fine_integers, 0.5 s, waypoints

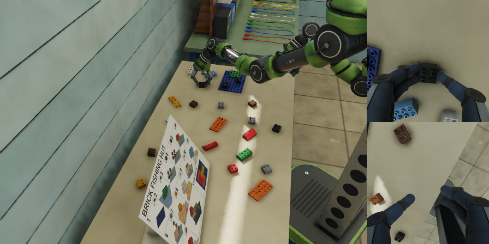R 401 -100 864, 0 0 -100, -49 -87 0, 46, tips 0 -32 145, 12 31 147, -12 31 147. L 746 160 764, 0 0 -100, 70 71 0, 29, tips 0 24 146, 12 -23 147, -12 -23 147. Base. Camera -234 1116 1724, 57 -47 -67, -66 -75 -4
40072,-9964,86364,-30348,8005,-2,4571,0,-3201,14541,1152,3071,14674,-1152,3088,14673,74560,15979,76417,11899,29035,-56,2942,0,2375,14563,1152,-2257,14699,-1151,-2298,14711,0,0,0

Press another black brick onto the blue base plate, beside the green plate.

39979,-9978,86411,-30346,8005,-2,4621,0,-3233,14546,1152,3138,14662,-1152,3089,14652,74474,15833,77574,12060,29045,-3,1090,0,169,13643,1152,-413,14021,-1152,-439,14038,-20,78,3
